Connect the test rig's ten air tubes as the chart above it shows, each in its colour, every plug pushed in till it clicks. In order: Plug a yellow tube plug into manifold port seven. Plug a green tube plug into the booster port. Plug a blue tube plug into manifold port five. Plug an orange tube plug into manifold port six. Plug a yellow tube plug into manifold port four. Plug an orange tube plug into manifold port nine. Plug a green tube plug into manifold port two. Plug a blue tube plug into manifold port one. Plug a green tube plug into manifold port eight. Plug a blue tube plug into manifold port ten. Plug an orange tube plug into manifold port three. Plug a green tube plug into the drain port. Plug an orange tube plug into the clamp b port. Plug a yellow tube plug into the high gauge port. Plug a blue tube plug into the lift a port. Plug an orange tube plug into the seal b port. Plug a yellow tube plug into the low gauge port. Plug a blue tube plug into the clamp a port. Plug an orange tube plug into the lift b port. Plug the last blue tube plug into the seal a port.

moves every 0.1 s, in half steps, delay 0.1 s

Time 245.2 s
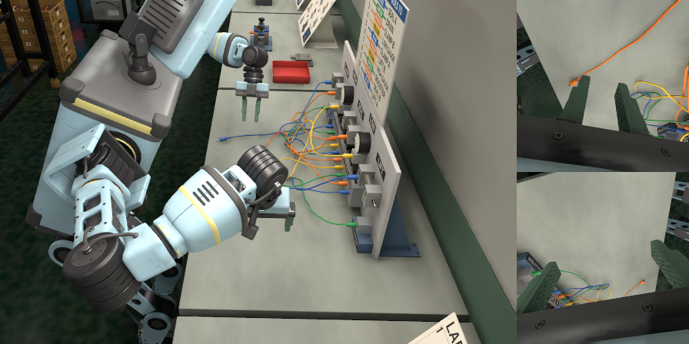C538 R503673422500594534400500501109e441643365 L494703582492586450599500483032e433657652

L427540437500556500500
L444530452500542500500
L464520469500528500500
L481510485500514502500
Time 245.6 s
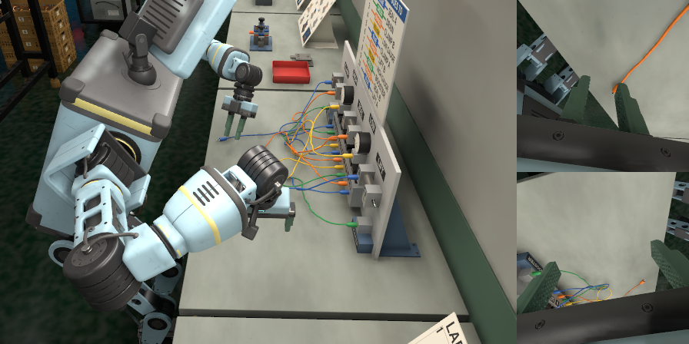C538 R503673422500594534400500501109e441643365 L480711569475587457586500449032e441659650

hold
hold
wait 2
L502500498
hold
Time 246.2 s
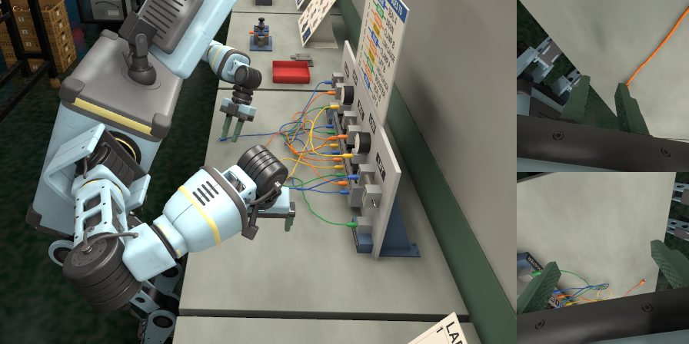C538 R503673422500594534400500501109e441643365 L478712568472587458584501445032e443660649

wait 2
B500499500
B500494500
B500486500
B499479500
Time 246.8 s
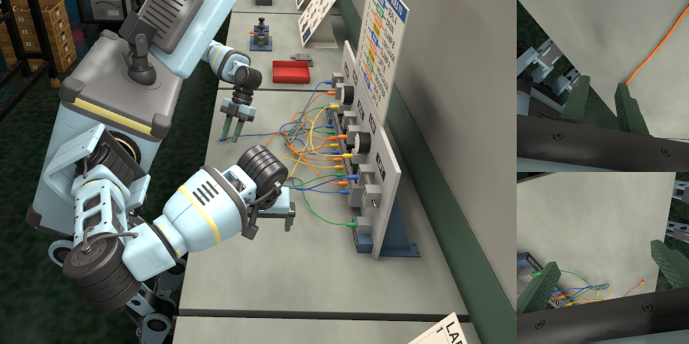C538 R503673422500594534400500501109e441643364 L479712568472587458584500445032e443660648

B499473500
B499470500
B499469500
B499471500
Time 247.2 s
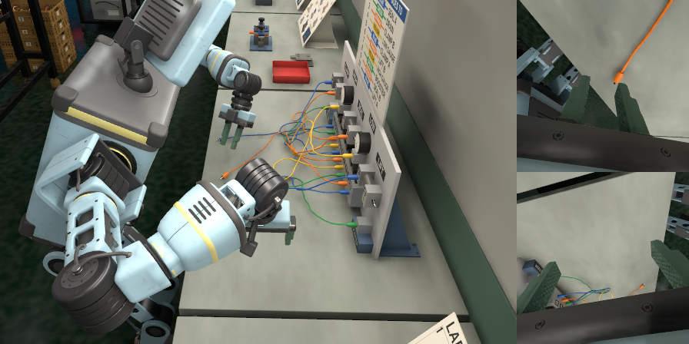C538 R503673410500594534400500501109e441643353 L478712556472587458584501446032e443660637

B499474500
B499480500
B499487500
hold
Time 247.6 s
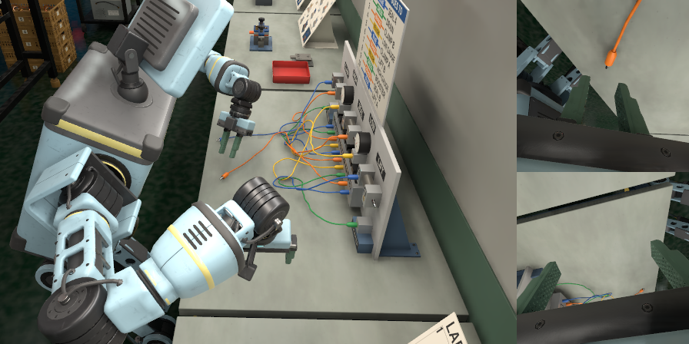C538 R503673398500594534400500501109e440643341 L478711544472587459584501445032e442660625

hold
hold
hold
hold
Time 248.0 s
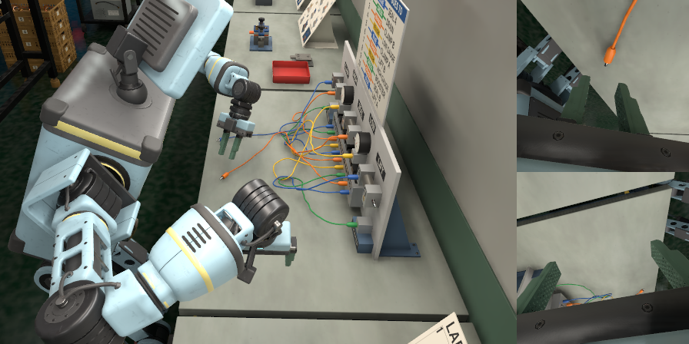C538 R502673398500594534400500501109e440643340 L478712544472587458584501445032e442660624

hold
hold
hold
L500508498
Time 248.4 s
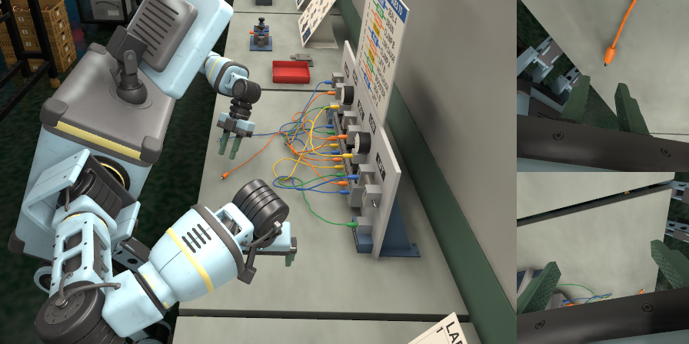C538 R502673397500594534400500501109e440643340 L478712544472587458584501445032e442660624

L500518494500502500500
L497532490
L497544490500504498500
L497546490
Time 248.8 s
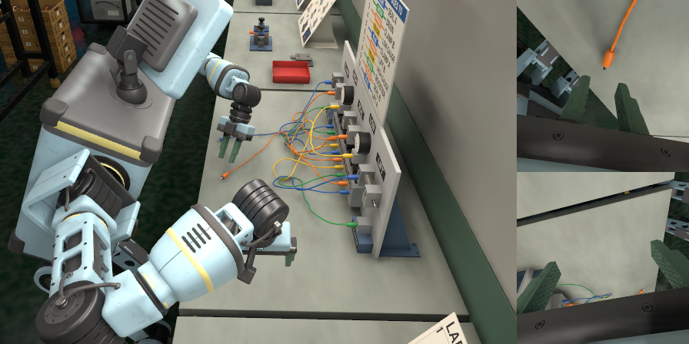C538 R502673397500594534400500501109e440643340 L478715542472587459583501445032e443661624

L497542490500502500500
L498536494
L500530498
L500522500
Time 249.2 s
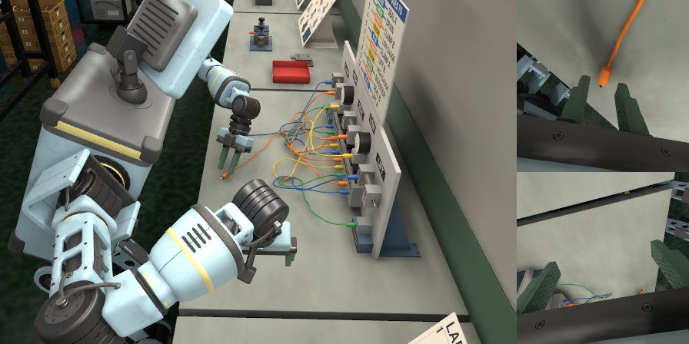C538 R502673397500594534400500501109e440643340 L477725540471587459582500443032e446665623

L500514500500500500468
hold
hold
hold
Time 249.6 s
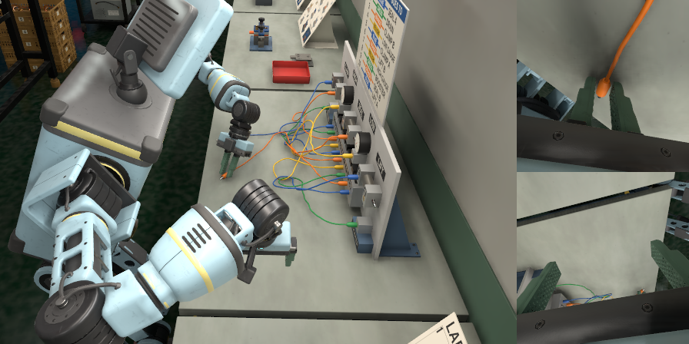C538 R502673397500594534400500501109e440643340 L477728540471587459582500443013e446666622

L500496500
L504480498500498500500
L510460493500494500500
L519444483500484500500
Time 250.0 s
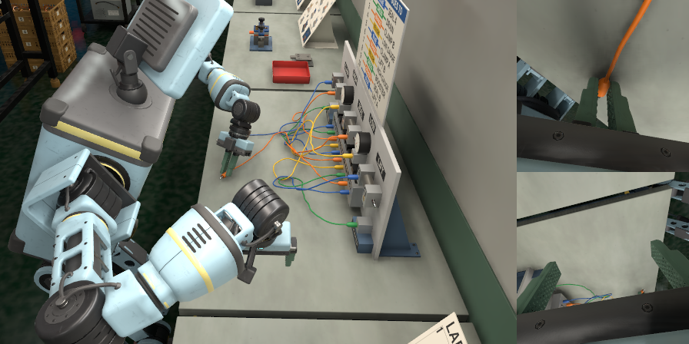C538 R502673397500594534400500501109e440643340 L477726540472587459583500444013e446665622

L532434470500472500500
L553436452500458500500e533478488
L570440439500444500500
L583444428500432500500
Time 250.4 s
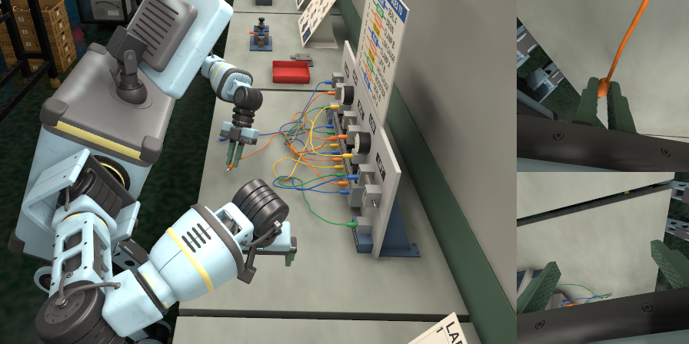C538 R502673397500594534400500501109e440643340 L485713534481587454592500462013e450662621

L589450421500426500500
L592452419500422500500
L595450421500422500500
L595450423500422500500e583462428
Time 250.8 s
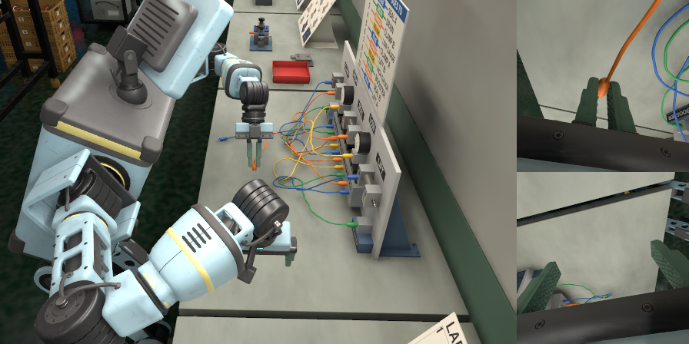C538 R502673397500594534400500501109e440643340 L503701517507587451599500515013e465658613

L595450425502420500500
L595450425502420498500
L593452425502422498500
L593456429502424498500
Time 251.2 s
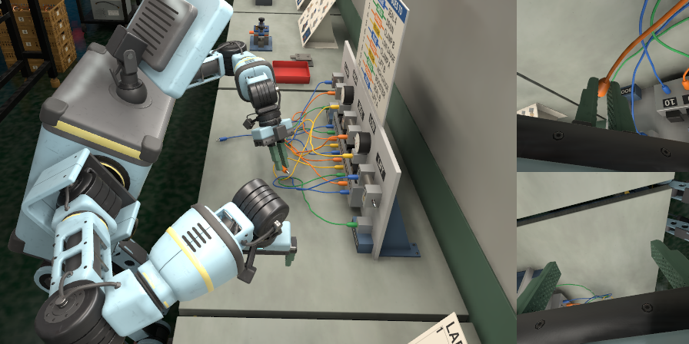C538 R502673397500594534400500501109e440643340 L524690500533587463573500568013e483650594

L592462435502428498500e551456374
L588474444500436498500e538466381
L585488452500448498500e526482392
L582504462502460498500
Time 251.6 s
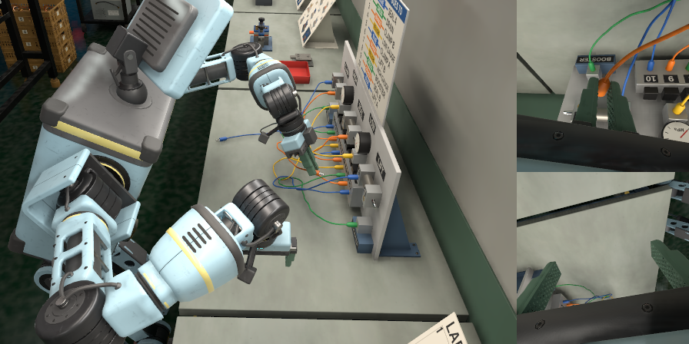C538 R502673397500594534400500501109e440643340 L543682486547587485529500596013e495641567

L574514471502470500500
L561518478500478500500
L545514485500484498500
L526510494
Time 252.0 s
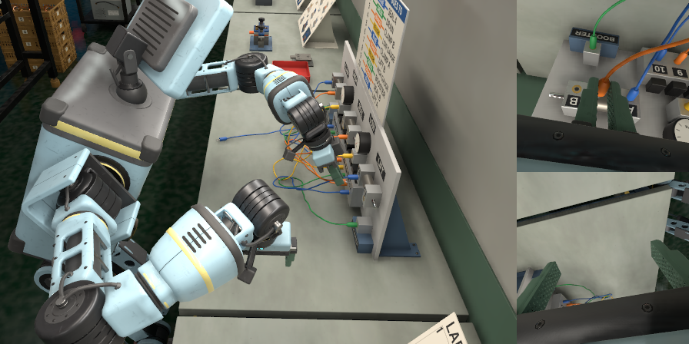C538 R502673397500594534400500501109e440643340 L559683478549587497505500600013e498642549

L512506499
L504502500500498500500
hold
hold
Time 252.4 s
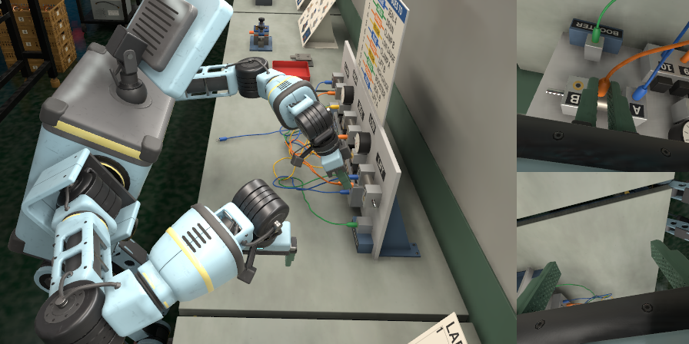C538 R502673397500594534400500501109e440643340 L562685477550587499501500600013e498643545

hold
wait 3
L500500502
hold
hold
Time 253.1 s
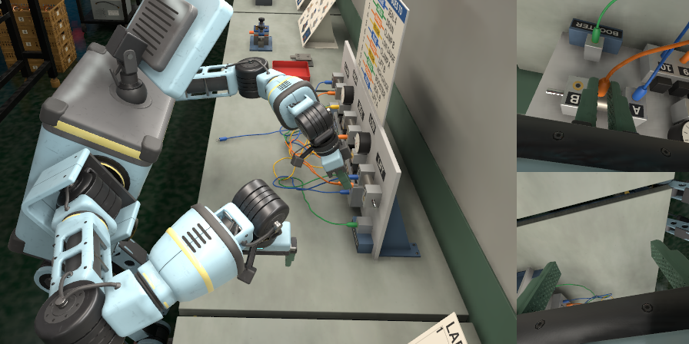C538 R502673397500594534400500501109e440643340 L562685478550587500501500600013e498643545

hold
L499504492
L501510484500500498500
L502514476
L502514472500500498500
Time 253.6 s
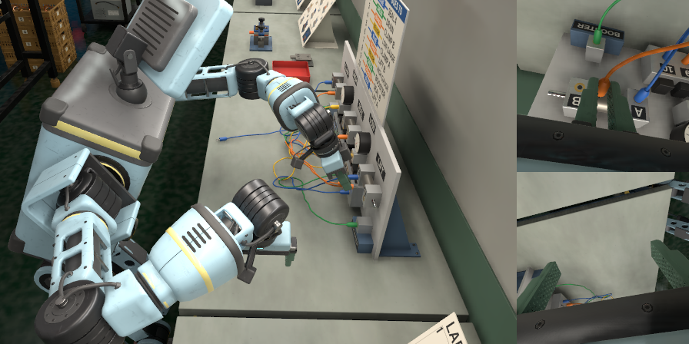C538 R502673397500594534400500501109e440643340 L562686476550586500501500600013e498644544

L502514474
L505512480500500496500
L505508486
L507504491
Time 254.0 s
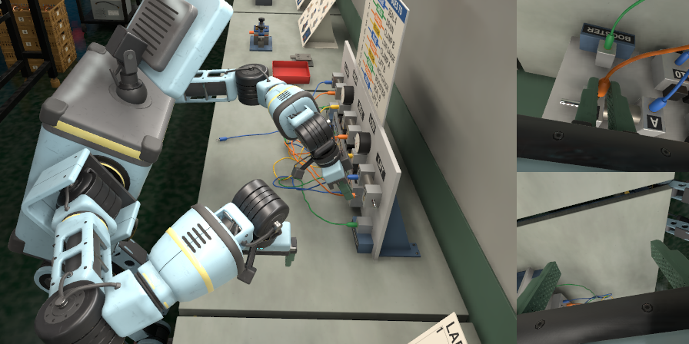C538 R502673397500594534400500501109e440643340 L563689471552586500500500600013e498646539

L510502495
L510500499
L512498501
L514500499
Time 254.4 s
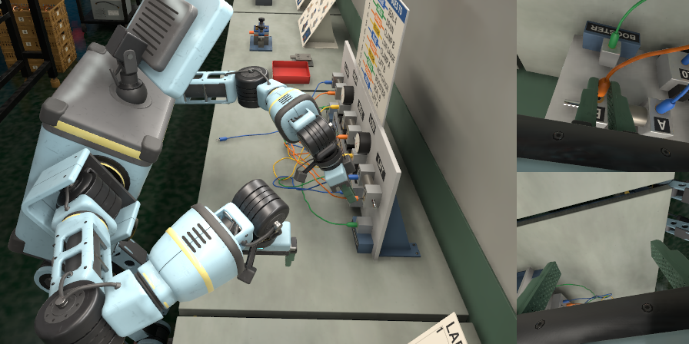C538 R502673397500594534400500501109e440643340 L565689470552585500501500600013e498646537

L516500499e499494486
L518500501
L520500501
L522500500
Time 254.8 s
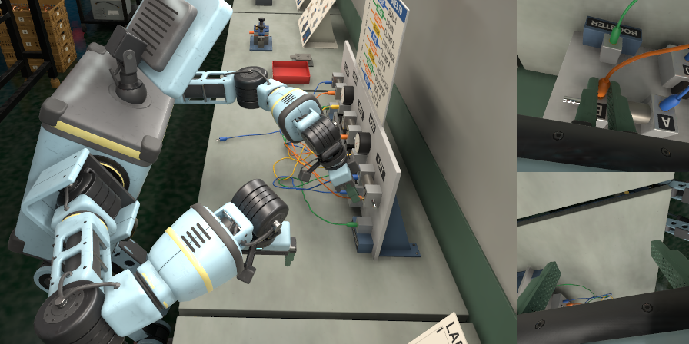C538 R502673397500594534400500501109e440643340 L567689470551586500501500600013e498646534

L520500501
hold
L506500502
L498500500
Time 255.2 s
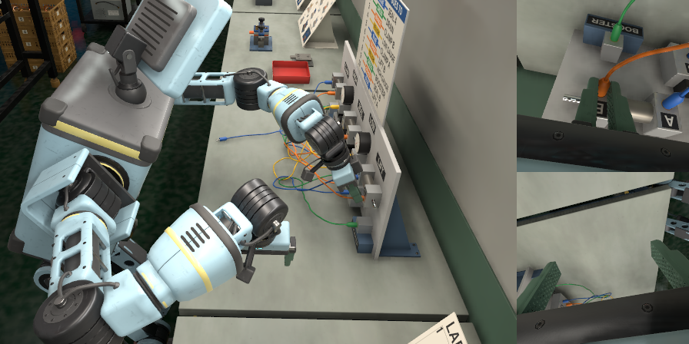C538 R502673397500594534400500501109e440643340 L569689469551586500501500600013e497646533

L496500500
hold
hold
L496500500500500500516
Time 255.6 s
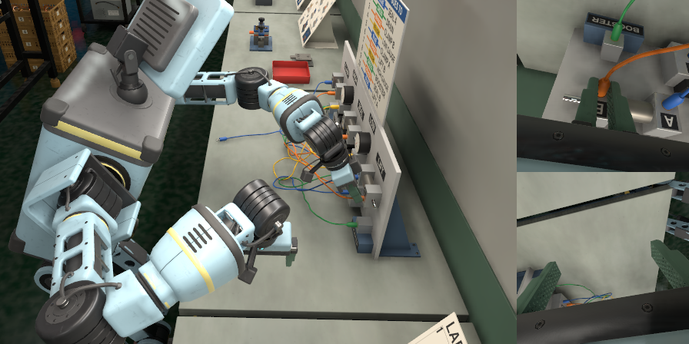C538 R503673397500594534400500501109e440643340 L569689469552585499501500600013e498646534

hold
L498500502
hold
L500500500
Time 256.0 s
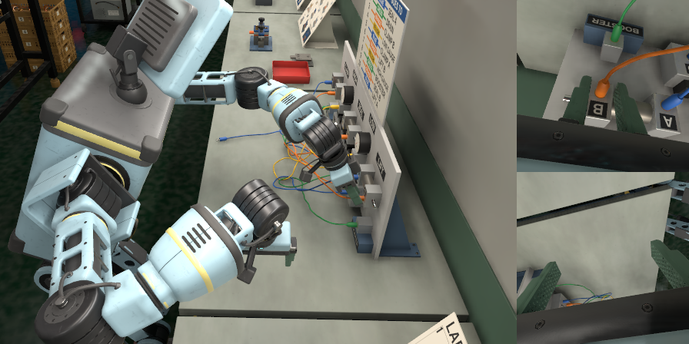C538 R502673397500594534400500501109e440643340 L568689470552585499501500600029e498646535

L490490501
L476478506500506500500
L455468519500518502500
L434464533500532502500
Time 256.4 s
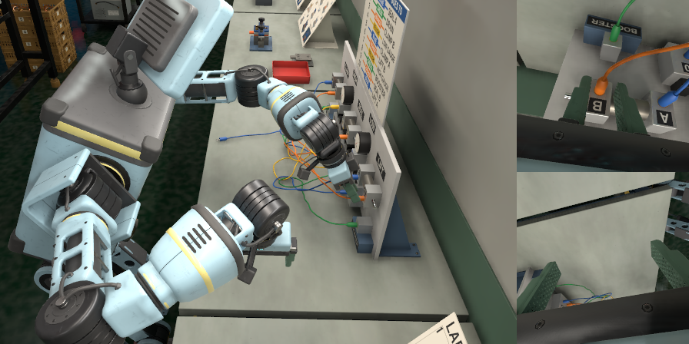C538 R502673397500594534400500501109e440643340 L566687470552585499502500600029e498645537

L419466550500548502500e493482621
L412474562500562502500e482492638
L411484573500568502500e470508642
L411494579500570502500e458516639
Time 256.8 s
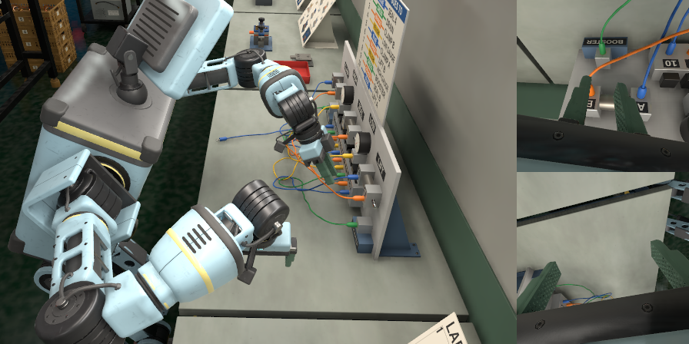C538 R502673397500594534400500501109e440643340 L550680480549585482536500593029e496641562

L418510586500568502500
L424520594500566502500
L431530597500564502500
L433536599498564502500
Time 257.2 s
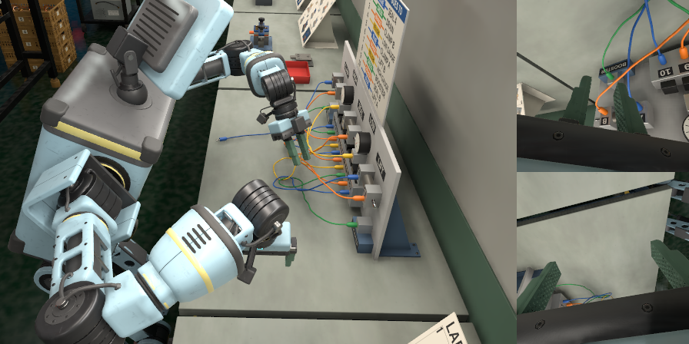C538 R502673397500594534400500501109e440643340 L532681499534586461576499564029e485647591

L435540601500564502500e420538588
L435540603500562502503e417528576
L435538605500562502500e420524564
L435540605500564500500e425520551
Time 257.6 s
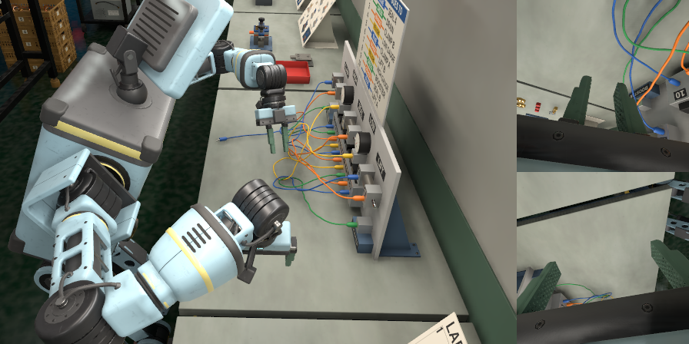C538 R502673397500594534400500501109e440643340 L517689521512586451597499523032e468655610

L435540607500564500500e425516545
L435538607500562500500e430510537
L436540609500562502500e440506528
L434540611500564502500
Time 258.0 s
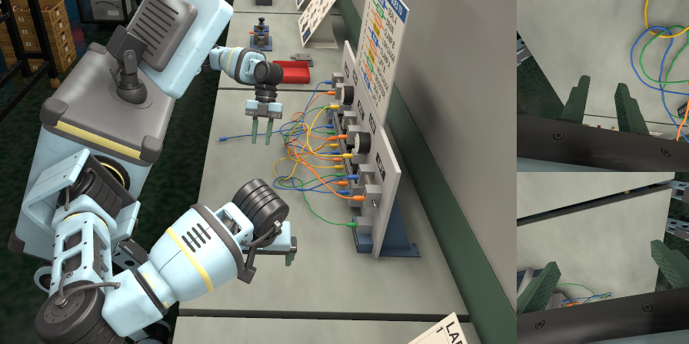C538 R502673397500594534400500501109e440643340 L503698544489586451597499476032e451659621

L436538611500564500500
L436540611500562500500
L438540611500562500500
L440540613502562500500
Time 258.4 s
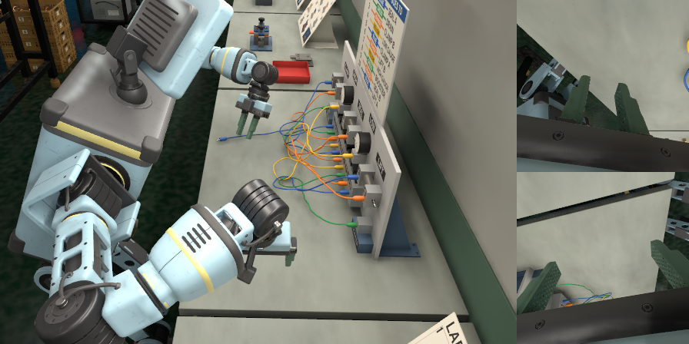C538 R502673397500594534400500501109e440643340 L489706567468586461576499435032e439659625

L443540606502558500500
L449538596500552500500
L461530573500540500500
L475518546502526500500
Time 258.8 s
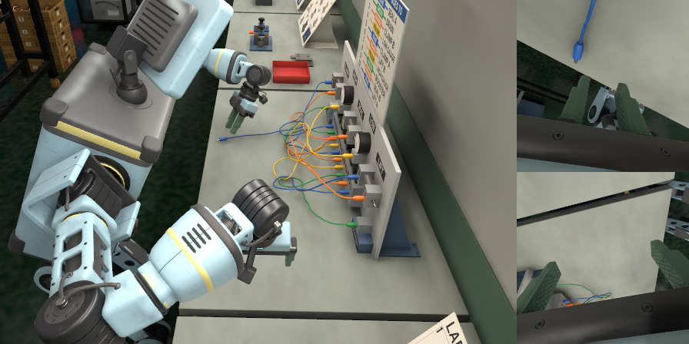C538 R502673397500594534400500501109e440643340 L477715590455587478542499409032e429659628

L490508523502514502500
L496504506
hold
hold
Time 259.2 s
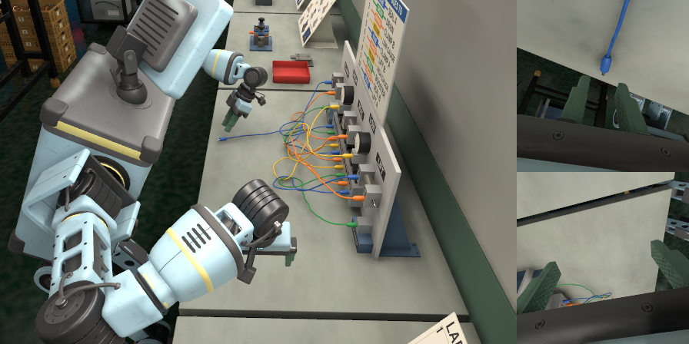C538 R502673397500594534400500501109e440643340 L473717596452586485530500405032e427659628

L496508498500498498500
L494518496500496498500
L490528497500494500500
L490536497500494500500
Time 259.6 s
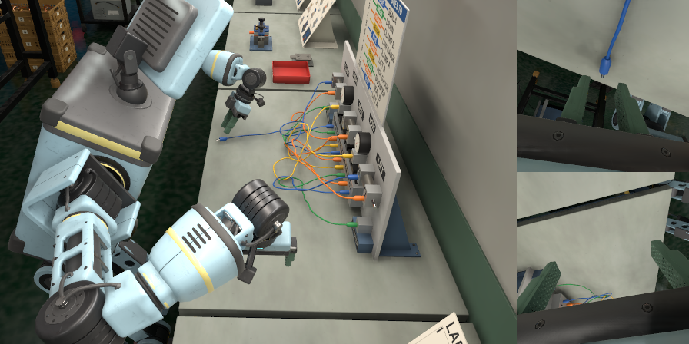C538 R502673397500594534400500501109e440643340 L472719596453587484531500405032e426658628

L492536499500496500500
L496530500
L498522500500498500500
L500514500500498500468
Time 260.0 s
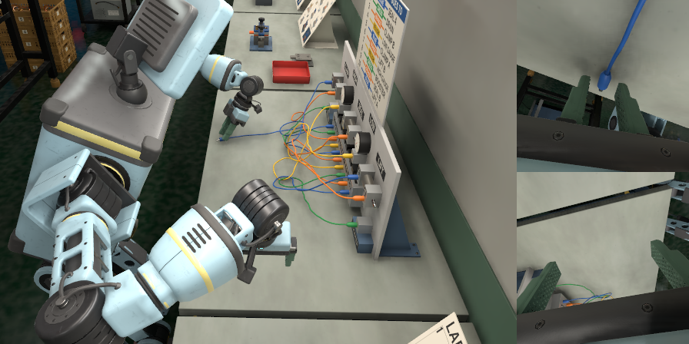C538 R502673397500594534400500501109e440643340 L471726595453587483534500406032e426659628

L500506500
L500502500
hold
L500498500
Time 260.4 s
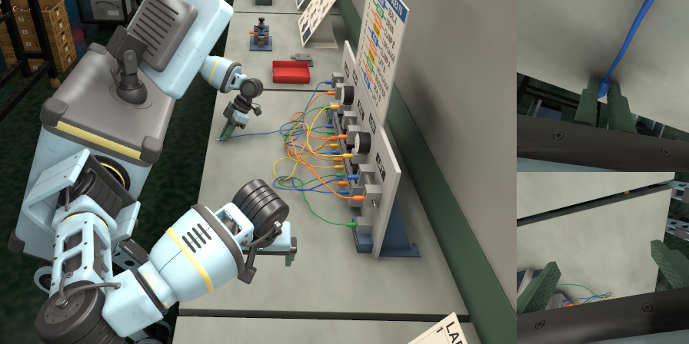C538 R502673397500594534400500501109e440643340 L471728595453587482535500406013e426660628

L504480498500498500500
L510460495500492500500
L520442493500480500500
L531434488500468500500
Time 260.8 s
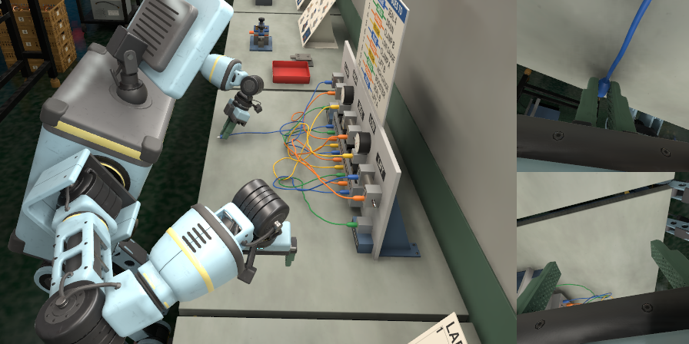C538 R502673397500594534400500501109e440643340 L472724595454587481537500407012e426659628

L553436480500448500500
L572442473500430502500
L588446468500414502500
L596448465502406500500
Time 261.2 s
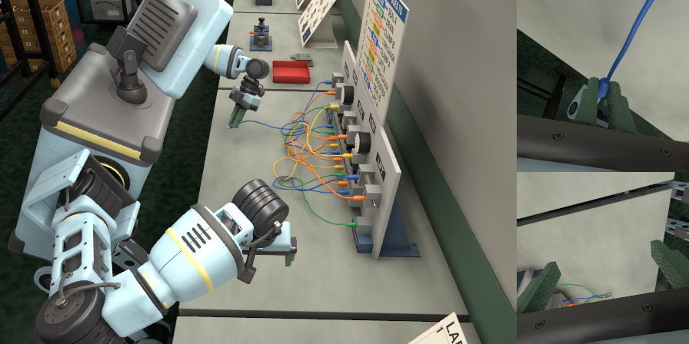C538 R502673397500594534400500501109e440643340 L483710591464587465569500428012e428658628

L600450467502402500500e514492499
L602450469500402500500e514488499
L604450470500400500500
L602452475500402500500
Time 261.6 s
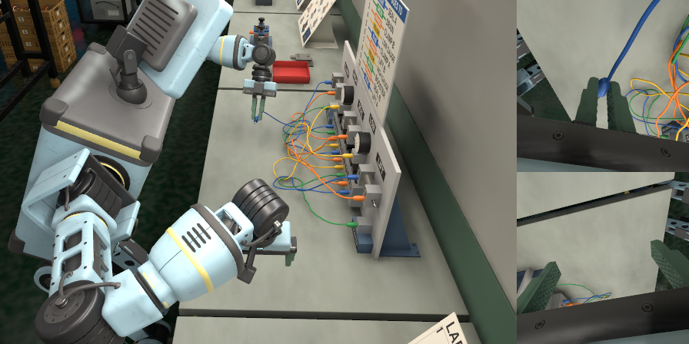C538 R502673397500594534400500501109e440643340 L504699584496587451600501492012e432657627

L597454477500406498500
L593456479502410498500
L591460481502412500500
L591460483502412500500e567486477
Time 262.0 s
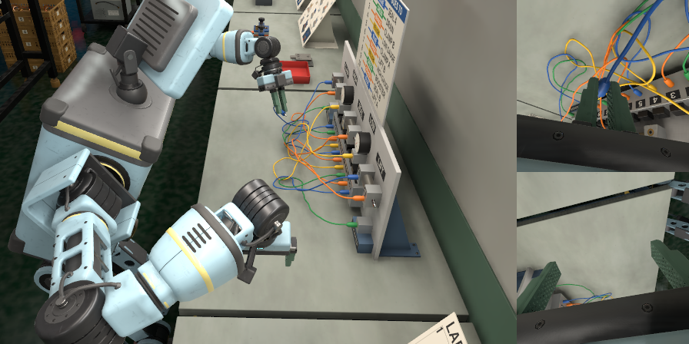C538 R502673397500594534400500501109e440643340 L526688579529587460580500559012e438656626

L593468483502418500500e574484471
L593480485502428498500e582486462
L587498490502440498500
L582510492502452500500
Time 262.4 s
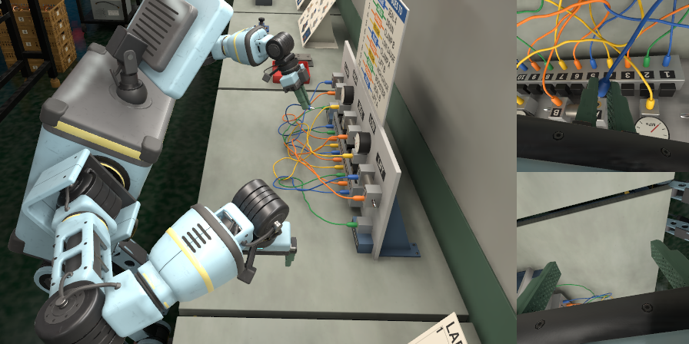C538 R502673397500594534400500501109e440643340 L546681575547587484532501595012e454653619

L568518493502466500500
L552518496502476500500
L534512500502484500500
L516506501
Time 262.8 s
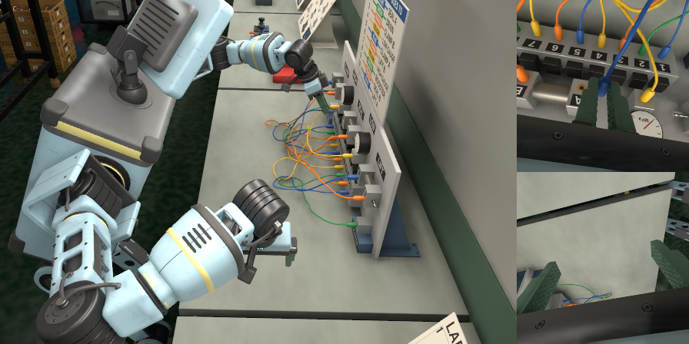C538 R503673397500594534400500501109e440643340 L561684573550587498504500600012e467653611

L506502500500498498500
hold
L498500500500500500500
hold
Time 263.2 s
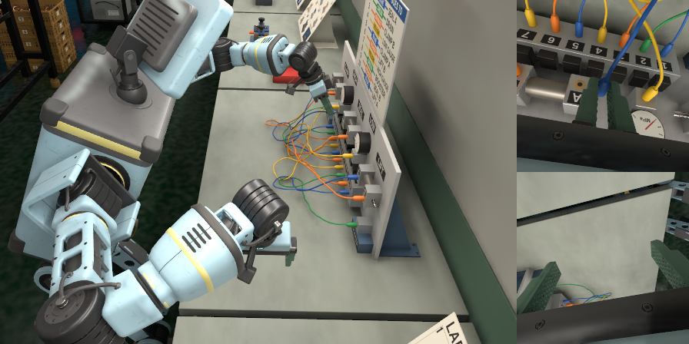C538 R502673397500594534400500501109e440643340 L563684573550586499501500600012e469654609

hold
L500504496
L501508490
L501512482
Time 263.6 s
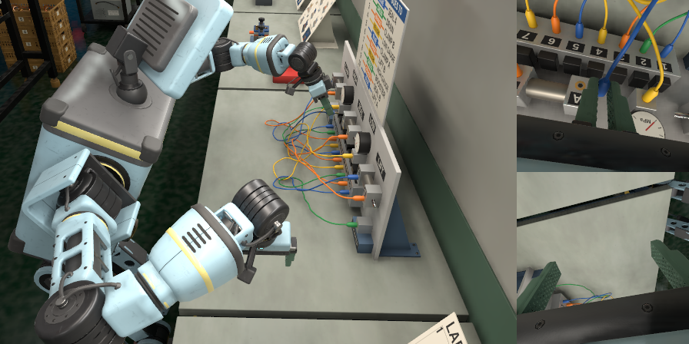C538 R502673397500594534400500501109e440643340 L563685573550587500501500600012e469654609

L502516476
L502518474500498500500
L502514478
L505510484
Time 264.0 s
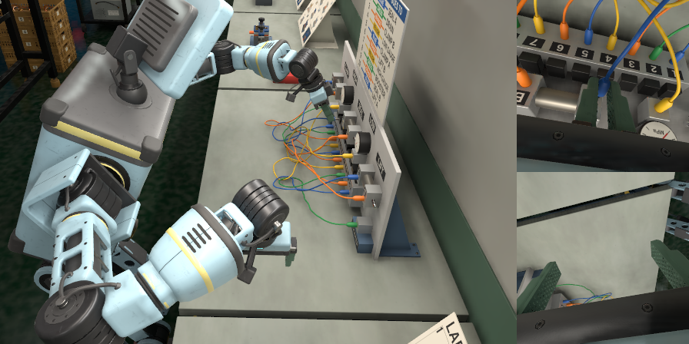C538 R502673397500594534400500501109e440643340 L563688568550587500500500600012e471655608

L507506489
L508504495e508492493
L510500499
L512498501500500500500
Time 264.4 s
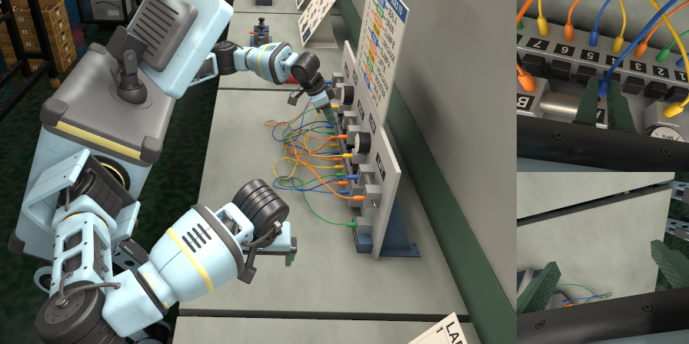C538 R502673397500594534400500501109e440643340 L565689566550587500500500600012e473655606

L512500501
L514500499
L518500499
L520500499
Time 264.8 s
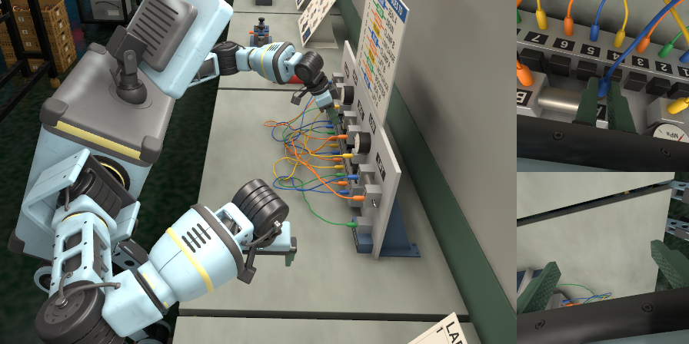C538 R502673397500594534400500501109e440643340 L567689566549587500500500600012e474654604

L518500501
L518502501
L518502501
L508502499
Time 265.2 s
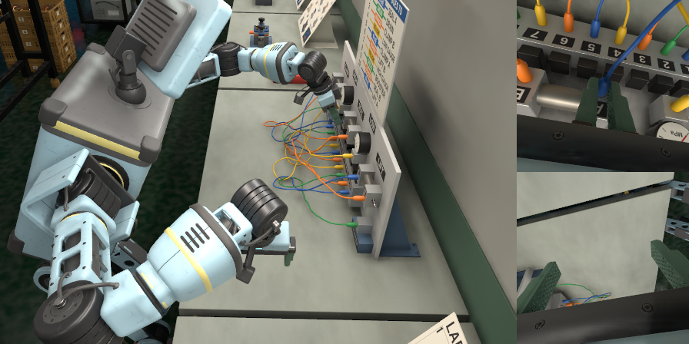C538 R502673397500594534400500501109e440643340 L569689566549587500500500600012e476654603

L498500500
L494500500
hold
hold
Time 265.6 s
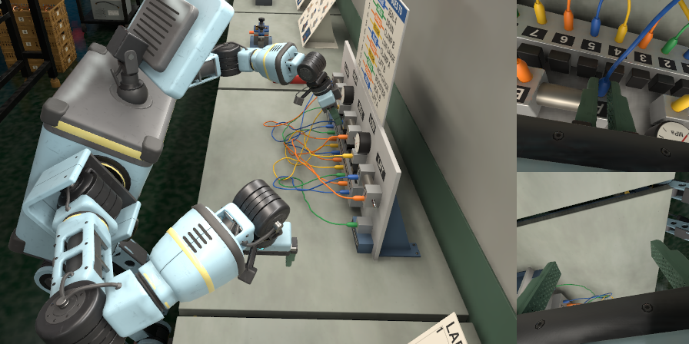C538 R503673397500594534400500501109e440643340 L569689566550586500500500600012e475655603

L498498500500500500500
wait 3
L498498500500500500516
hold
hold
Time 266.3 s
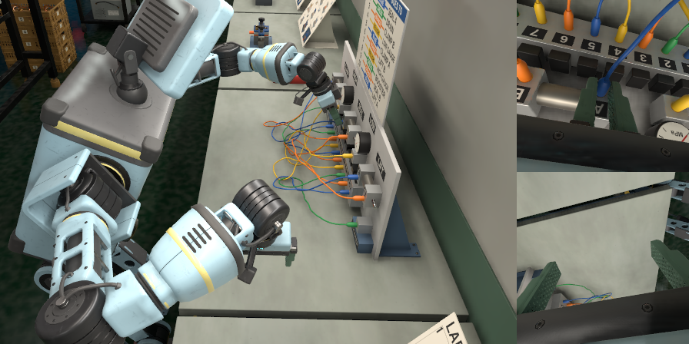C538 R502673397500594534400500501109e440643340 L569689566550586500500500600022e475655603

hold
L498500500
L488492501500502502500
L472480500500504502512
L448468498500516504500
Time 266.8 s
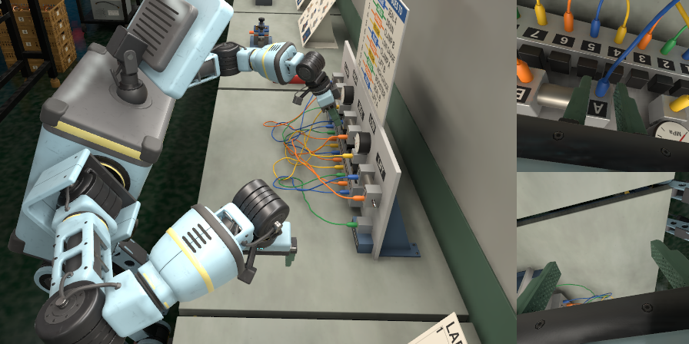C538 R503673397500594534400500501109e440643340 L568689566550587500500500600028e475654604

L422462498500532506532
L399462495501552508500
L383468494503568510523
L377474493505580510500e431494545
